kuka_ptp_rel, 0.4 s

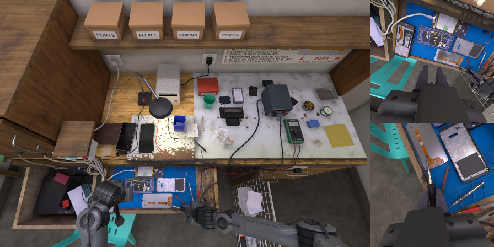R joints 7 25 -83 78 -2 -25 18, 187 -4 744, 17 45 -88, 94 -35 0, 20. L joints -25 -5 10 116 -39 -90 28, 270 240 926, 0 0 -100, 0 -100 0, 22. Torso joints 639. Base. Head -6 66. Camera 219 -6 1749, 41 -4 -91, -10 -99 0

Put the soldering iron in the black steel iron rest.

R: PTP_REL {A1 -0.06, A2 1.21, A3 0.24, A4 2.73, A5 -0.29, A6 -1.54, A7 0.13}
R: GRIP(0.5)
L: PTP_REL {A1 -0.01, A2 0.03, A3 -0.08, A4 -0.02, A5 0.02, A6 0.03, A7 0.07}
